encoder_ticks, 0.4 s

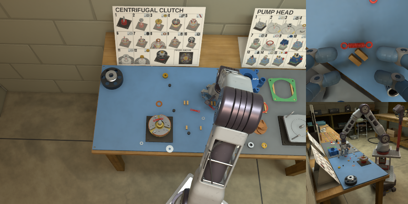R joints 66 29 114 0 37 -59, 508 -457 19, 0 0 -100, 99 -11 0, 47, tips 18 -31 131, 18 31 130, -18 31 131, -18 -31 131. Torso joints 346. Base. Camera 400 123 1199, 26 -31 -92, -77 -64 0
2796,2380,3340,2047,2475,1371,47,18,-31,131,18,31,130,-18,31,131,-18,-31,131,346,0,0,2048

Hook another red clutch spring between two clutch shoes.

2796,2388,3344,2047,2462,1367,47,18,-32,131,18,32,130,-18,31,131,-18,-31,131,346,0,0,2048
